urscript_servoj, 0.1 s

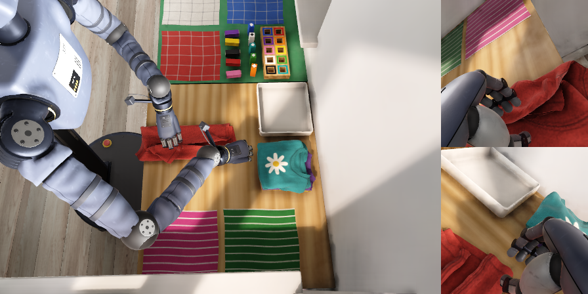R joints 54 35 -89 87 28 -34 65, 565 -80 810, 1 22 -98, 95 29 7, 26, tips 15 26 124, 21 67 125, 4 68 125, -13 68 122, -27 70 109. L joints 11 20 -53 113 34 -72 -23, 316 -23 815, -1 7 -100, -17 98 7, 36, tips 15 -21 124, 21 -73 125, 4 -72 125, -12 -73 122, -28 -74 109. Torso joints 775. Base. Camera 487 -534 1985, 2 37 -93, 100 -3 1
servoj([0.9404, 0.6083, -1.5586, 1.5105, 0.4898, -0.5910, 1.1362]) # right
rq_move(186) # right
set_thumb([0.015, 0.026, 0.124]) # right
set_index([0.021, 0.067, 0.125]) # right
set_middle([0.004, 0.068, 0.125]) # right
set_ring([-0.013, 0.068, 0.122]) # right
set_little([-0.027, 0.070, 0.109]) # right
servoj([0.1987, 0.3527, -0.9259, 1.9660, 0.5965, -1.2545, -0.4028]) # left
rq_move(158) # left
set_thumb([0.015, -0.021, 0.124]) # left
set_index([0.021, -0.073, 0.125]) # left
set_middle([0.004, -0.072, 0.125]) # left
set_ring([-0.012, -0.073, 0.122]) # left
set_little([-0.028, -0.074, 0.109]) # left
set_torso([0.775])
set_base([0.000, 0.000, 0.0000])

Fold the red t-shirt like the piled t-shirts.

servoj([0.9410, 0.6079, -1.5595, 1.5100, 0.4908, -0.5900, 1.1348]) # right
rq_move(185) # right
set_thumb([0.014, 0.026, 0.124]) # right
set_ring([-0.013, 0.068, 0.121]) # right
set_little([-0.027, 0.069, 0.109]) # right
servoj([0.1975, 0.3560, -0.9207, 1.9697, 0.5959, -1.2555, -0.3972]) # left
rq_move(163) # left
set_thumb([0.015, -0.023, 0.124]) # left
set_middle([0.004, -0.071, 0.125]) # left
set_ring([-0.012, -0.072, 0.122]) # left
